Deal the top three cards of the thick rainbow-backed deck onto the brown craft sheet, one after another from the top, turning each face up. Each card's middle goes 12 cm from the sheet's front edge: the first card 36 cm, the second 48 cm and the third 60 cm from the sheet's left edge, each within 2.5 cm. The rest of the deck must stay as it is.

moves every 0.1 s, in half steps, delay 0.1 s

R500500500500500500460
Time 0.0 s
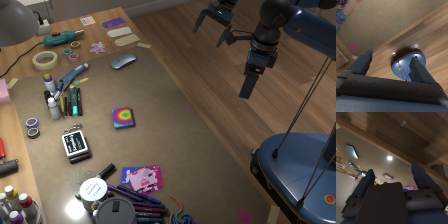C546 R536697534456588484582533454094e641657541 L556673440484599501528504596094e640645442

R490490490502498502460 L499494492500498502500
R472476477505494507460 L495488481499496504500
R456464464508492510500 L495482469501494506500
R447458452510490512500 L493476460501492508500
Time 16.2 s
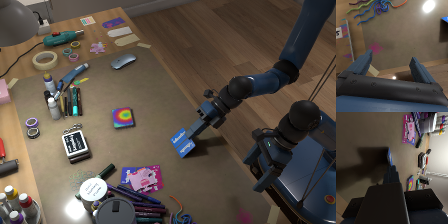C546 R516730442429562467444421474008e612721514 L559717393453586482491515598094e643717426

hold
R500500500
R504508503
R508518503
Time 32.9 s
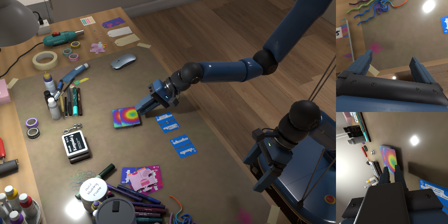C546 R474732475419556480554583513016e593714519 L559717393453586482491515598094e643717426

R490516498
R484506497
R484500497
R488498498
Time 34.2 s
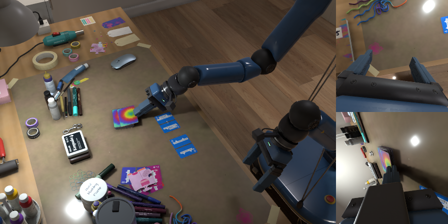C546 R470735474419555480554583513001e590712518 L559717393453586482491515598094e643717426

hold
hold
R500494500
R498482500
R490470496
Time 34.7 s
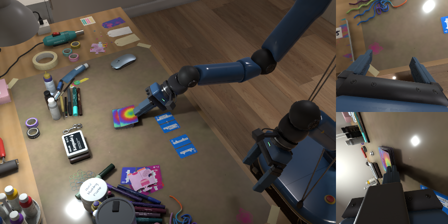C546 R470733474419555480554583513001e590712518 L559717393453586482491515598094e643717426

R487464496
R490456498
R498452500502498498500
R504456503516488503500
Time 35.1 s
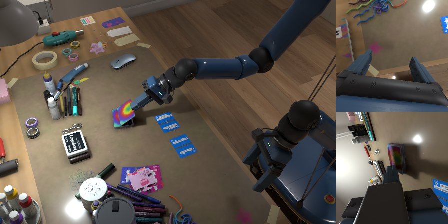C546 R468724473420556480554583514000e587709517 L558717393453586482491515598094e643717426

R507470507533474508500
R510478510547464510500
R512480512554458514500
R515480517562452515500
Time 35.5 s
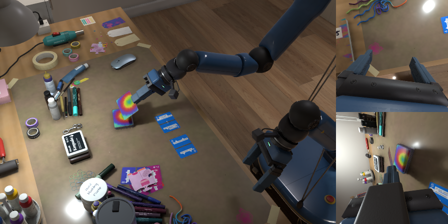C546 R470718475420557479543577547000e587709518 L559717393453586482491515598094e643717426

R521482522568446518500
R526486525572440519500
R527492529575438521500
R529496531579436524500
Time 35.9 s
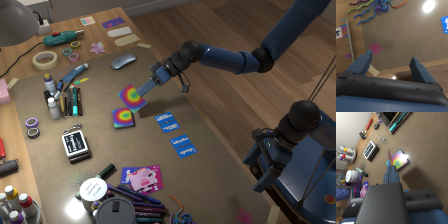C546 R476715481422558475497537593000e590713522 L559717393453586482491515598094e643717426

R531504534581434524500
R531508534581432524500
R531514534579432526500
R529520531576434528500
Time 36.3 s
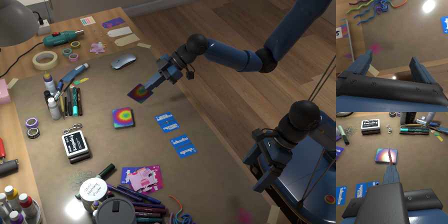C546 R482716487425559472453482587000e594716525 L559717393453586482491515598094e643717426

R527524529574436527500
R524524525570438527500
R519526520567440526500
R513526517561446525500
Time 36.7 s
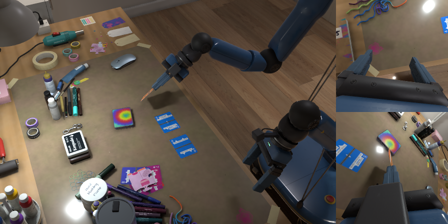C546 R488722493427561469432435533000e600720530 L559717393453586482491515598094e643717426

R512526512553452522500
R509524508546458518500
R505520505538466517500
R504516503521480510500
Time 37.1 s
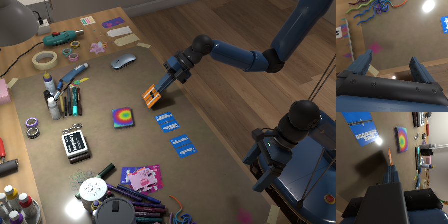C546 R490728496429561467443421478000e604722532 L559717393453586482491515598094e643717426

R502512500
R502510500502500500500
R502508500
R502504500
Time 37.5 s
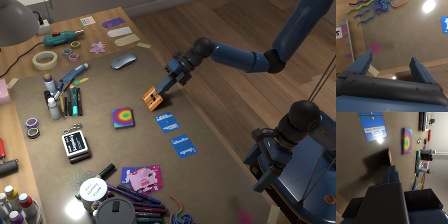C546 R490730496429562467444421474000e605723533 L559717393453586482491515598094e643717426

hold
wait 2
R500500500500500500516
hold
hold
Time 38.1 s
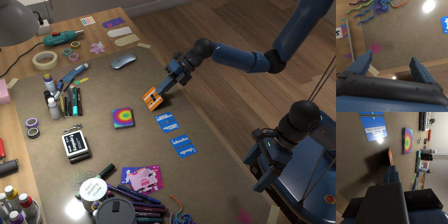C546 R491730496428561467444421474000e605723533 L559717393453586482491515598094e643717426

hold
hold
hold
R502504502
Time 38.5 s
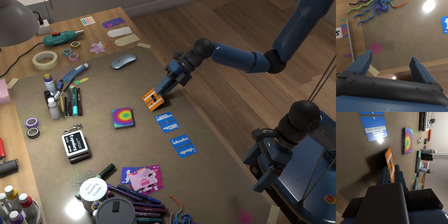C546 R490730496429562467444421474016e605723533 L559717393453586482491515598094e643717426

R506514503
R508520503
R508520503
R511516506
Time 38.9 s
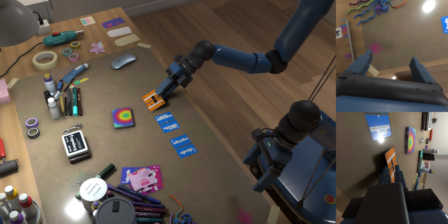C546 R492734497429562467444421474016e607724533 L559717393453586482491515598094e643717426

R517508507
R519496507
R519486507
R515470507
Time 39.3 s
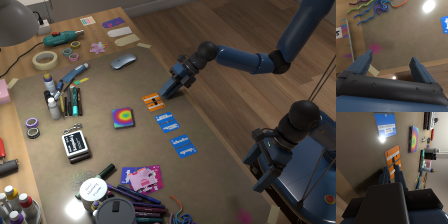C546 R496734498428561467444421474016e611725534 L559717393453586482491515598094e643717426

R513446506
R515422509
R521406510
R525406510
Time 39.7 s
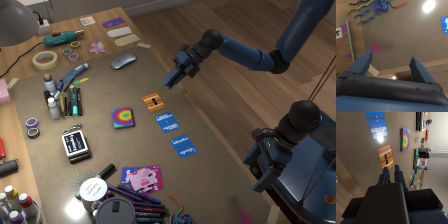C546 R499718500428561467445421474016e608724534 L559717393453586482491515598094e643717426

R524418512
R517444509
R506476503
hold
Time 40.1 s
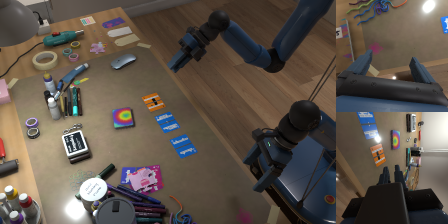C546 R503706502428561467444421474016e604722533 L559717393453586482491515598094e643717426

R500500500
hold
hold
hold
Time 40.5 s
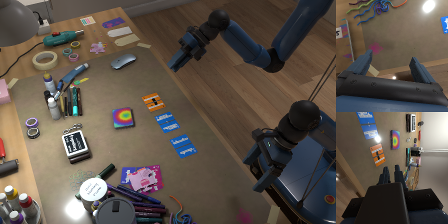C546 R503706502429562467444421474016e604722533 L559717393453586482491515598094e643717426

hold
hold
hold
hold
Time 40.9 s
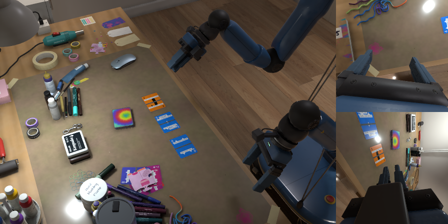C546 R503706502429562467444421474016e604722533 L559717393453586482491515598094e643717426

done
